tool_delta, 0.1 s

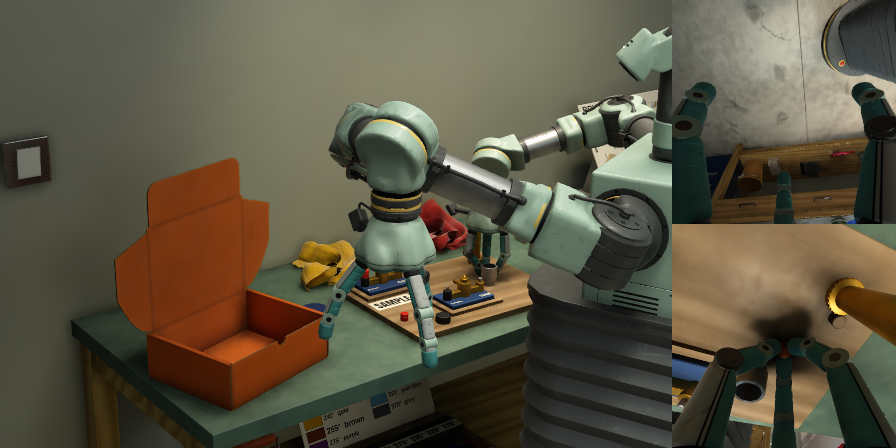R 320 879 2198, 0 100 0, 92 0 39, 9, tips 0 -12 147, 11 6 148, -11 6 148. L 72 578 1242, 0 100 0, 53 0 85, 142, tips 0 82 147, 71 -41 147, -71 -41 147. Base. Camera 913, 0 33 94, 100 0 0

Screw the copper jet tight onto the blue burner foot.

R499500498500500499491t500506496i490495494m510494494 L500500500 B500500500
